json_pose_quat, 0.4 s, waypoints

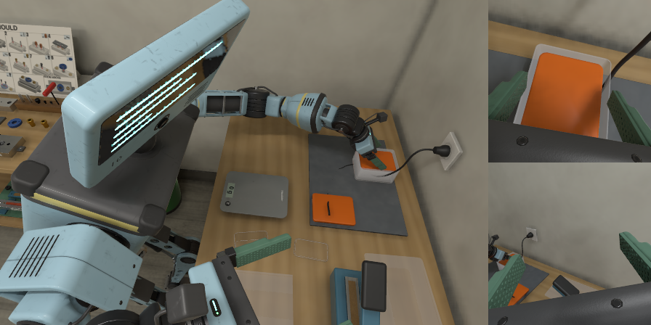R 442 -281 510, 87 48 -7, 48 -84 24, 110. L 769 331 94, 72 -1 -69, -2 -100 0, 94. Base. Camera 384 -406 854, -7 65 -76, 99 11 0
{"right": {"position": [0.442, -0.281, 0.510], "rotation": [0.091, -0.682, -0.265, -0.676], "gripper": 0.110}, "left": {"position": [0.769, 0.331, 0.094], "rotation": [0.003, 0.920, -0.008, 0.393], "gripper": 0.094}, "base": [0.000, 0.000, 0.000]}

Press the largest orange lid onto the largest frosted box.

{"left": {"position": [0.767, 0.330, 0.106]}}
